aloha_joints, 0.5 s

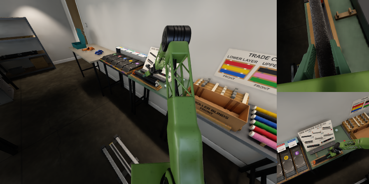R joints 3 45 94 86 31 61, 1051 75 975, 55 49 -67, 66 -75 0, 34. Torso joints 626. Base. Camera 25 191 1558, 77 -3 -63, -4 -100 0
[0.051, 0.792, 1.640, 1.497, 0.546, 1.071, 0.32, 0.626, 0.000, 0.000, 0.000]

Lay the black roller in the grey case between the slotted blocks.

[0.050, 0.804, 1.642, 1.520, 0.545, 1.044, 0.29, 0.626, 0.000, 0.000, 0.000]
